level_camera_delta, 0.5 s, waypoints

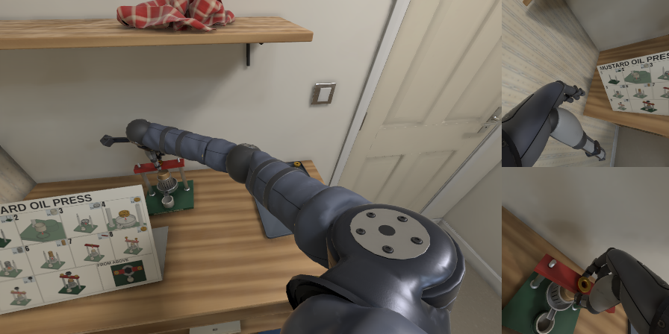R -341 493 588, -2 100 1, -22 -1 98, 17, tips 14 24 124, 15 67 126, 7 45 63, -10 43 56, -22 42 51. L -543 240 75, 0 100 0, 73 0 -68, 96, tips 15 12 123, 21 -106 124, 4 -106 125, -13 -107 122, -28 -104 102. Base. Head -47 41. Camera 668, 0 66 75, 100 0 0

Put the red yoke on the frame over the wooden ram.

R500476500499501498512t500493500i500509499m500499506r500499504l501498503 L500500500 E501500
